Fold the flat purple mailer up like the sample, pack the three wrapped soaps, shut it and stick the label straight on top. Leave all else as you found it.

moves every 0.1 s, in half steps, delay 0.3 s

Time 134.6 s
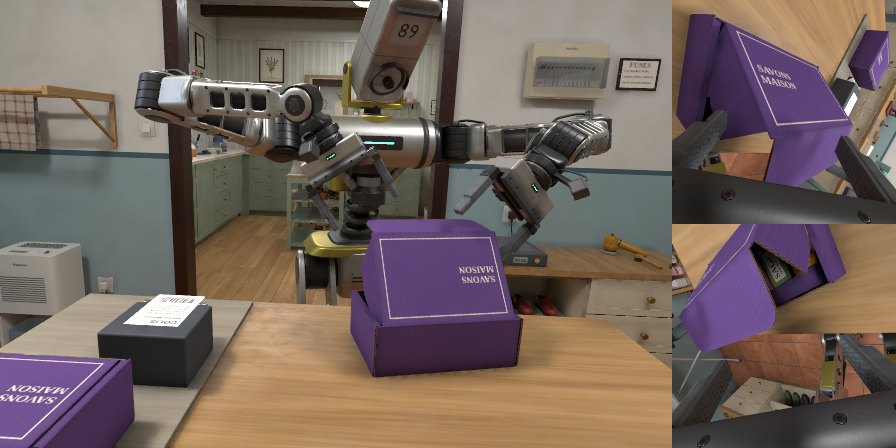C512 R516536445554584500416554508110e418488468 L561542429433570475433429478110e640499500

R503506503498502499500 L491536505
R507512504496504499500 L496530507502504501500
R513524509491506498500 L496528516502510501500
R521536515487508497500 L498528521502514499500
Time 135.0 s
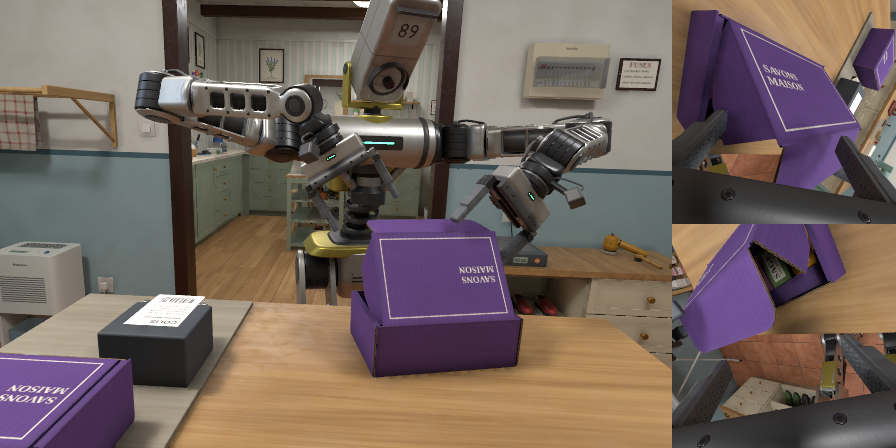C512 R516537445554584499416554508110e418488468 L560547429433571476433429478110e640501499

R526546518482510496500 L496532524502516499500
R528548519481512497500 L498534521500514500500
R526544520482512496500 L500528515498510507500
R521536517487510497500 L504518505498504515500
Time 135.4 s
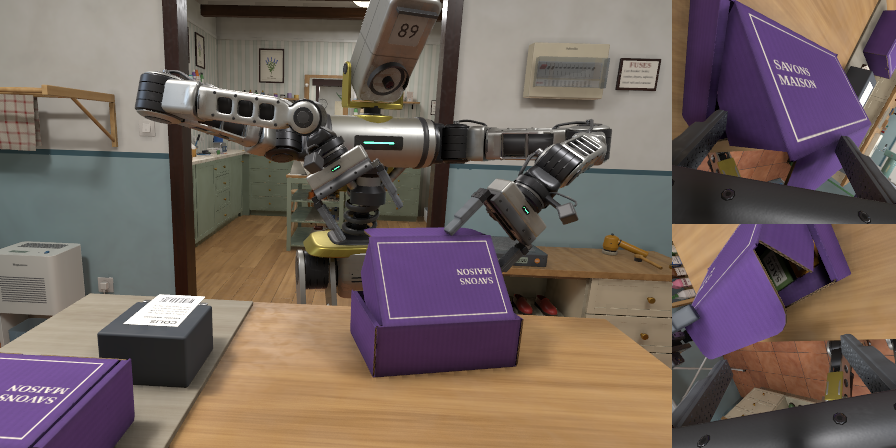C512 R521546448555582486418556508110e420489467 L559554434430570485432429485110e640505499

R513522509491506498500 L504508499499500513500
hold
hold
hold
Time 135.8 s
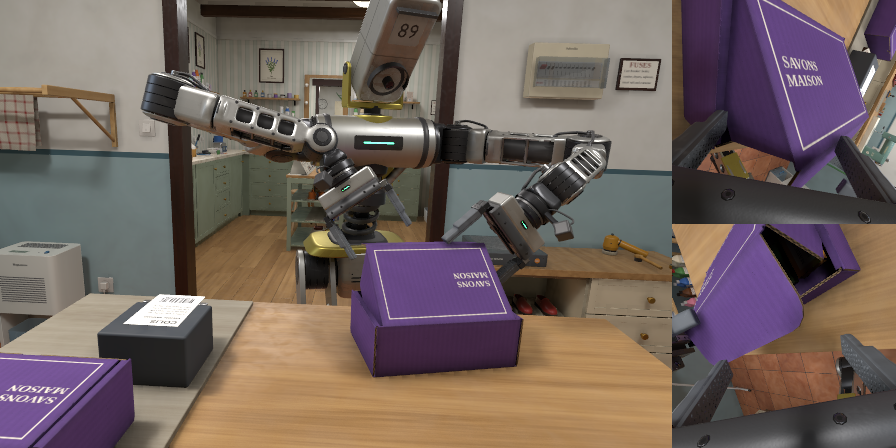C512 R525552451555580476419558508110e425490462 L559556435425564486437423488109e641510501

R499504496 L499516498
R503514495500498500500 L499526498499500502500
R519540487 L499526498
R535562478e546524463 L499526498
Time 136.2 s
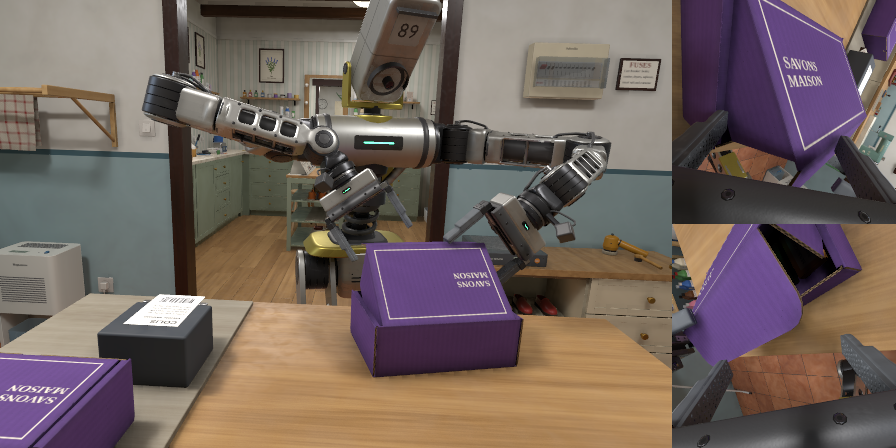C512 R525552451555580475419558508110e425490462 L559557435424564486437423488108e641510501

R528564474e535528470
R513552472
R507542465
R508536461
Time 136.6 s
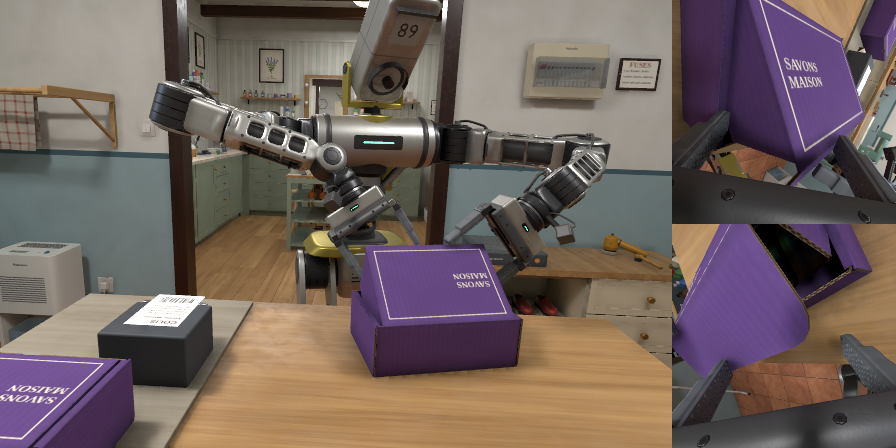C512 R530563448556580476419558507110e431495456 L559557435424563485438423488106e641511502

R506528467
R504522476
R502514483
hold
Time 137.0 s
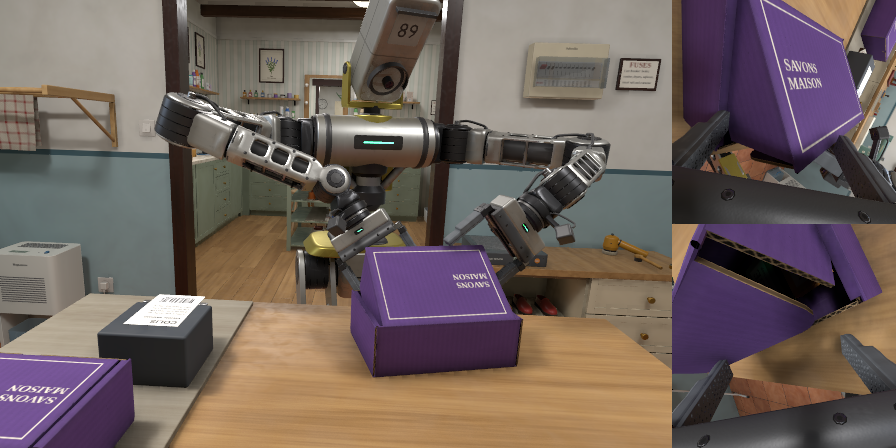C512 R531570442556579476419559507110e434500454 L559557435424564485437423488106e641511502

hold
R501500496
L498522499501500498500
R501498496e498498501 L491528498504504484500e486484479
Re502494499 L485534500507508471500e473466462
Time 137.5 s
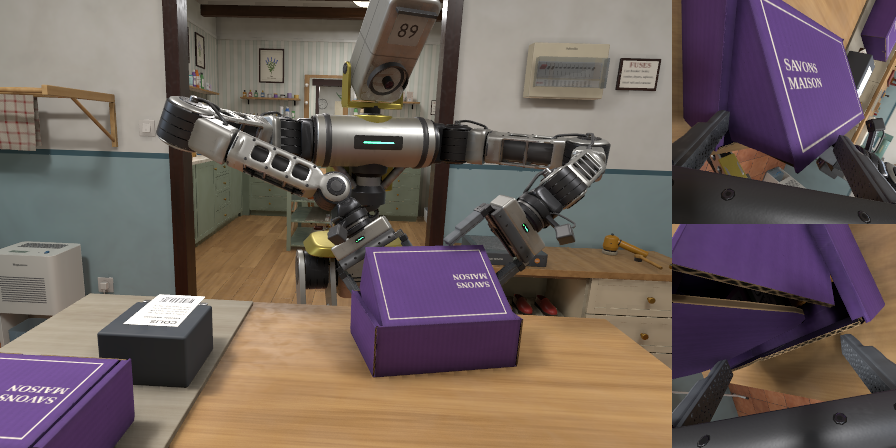C512 R531572440556579476419559506110e434500454 L559557435424564485437423488106e641511502

R499500498 L484538500507508463500e467464455
R500502500 L484540500507506463500e460464453
R499506504 L485540500507504465500e459470455
R498506507 L487538499506502469500
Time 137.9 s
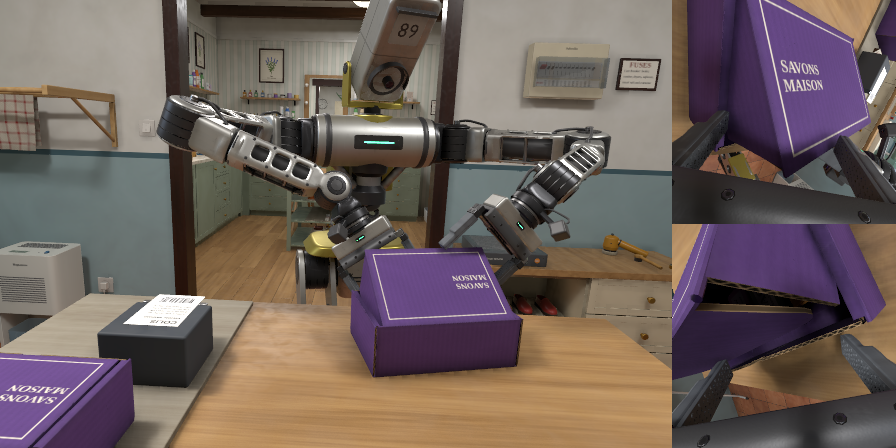C512 R531572440556580476419559507110e434500454 L558559435434575489426434488107e637504495

L491532498505500480500
L494526500
hold
L496522501
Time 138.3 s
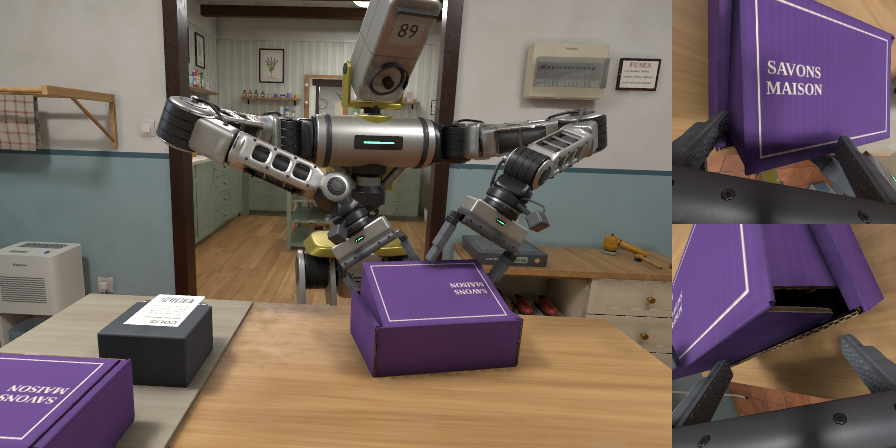C512 R531572442556580476419559507110e434501454 L555562435455589493412455487108e629497488

R498500499 L496524501501502502500
R478494512 L495532504503508487500
R453486525 L491540505506512469500
R427466520 L489546505505512459500
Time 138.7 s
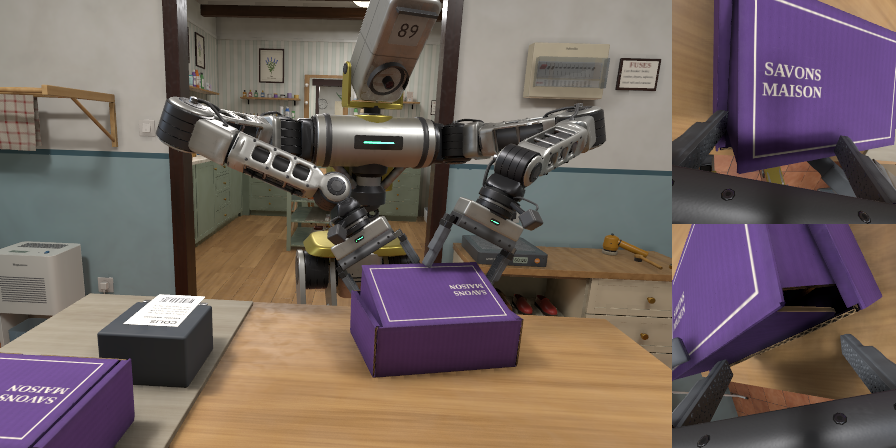C512 R531572442556580476419559507110e434501454 L555563435458591493410458487109e629496487

R415446507502504501496 L491548505504510460500
R414430490507524502500 L492538502504506462500
R415428477512546505493e441474572 L494526502504504468500e434484470
R404452466512560507500e449492566 L496516501502504483500
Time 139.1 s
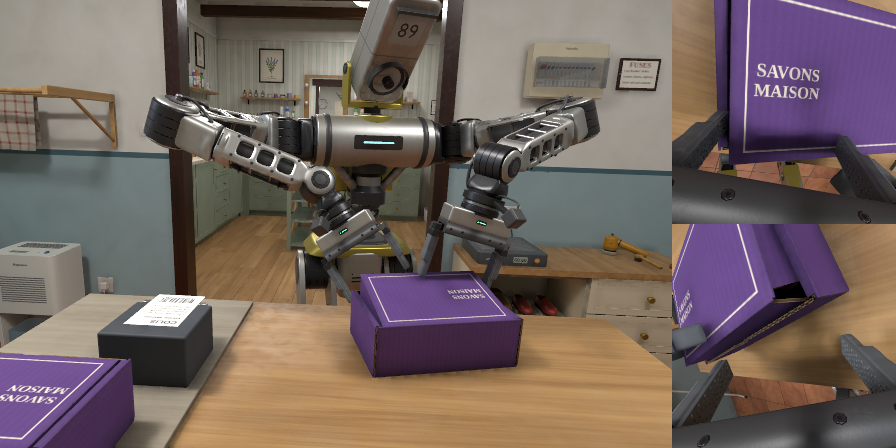C512 R519567446555580475419558507109e419497465 L554566436482598498402482491109e616490479

R390482460512566505494e450518568 L498508501499502496500
R382498455509568502500e449530572
R380502456504568499494 L498506501
R382500455499566496500
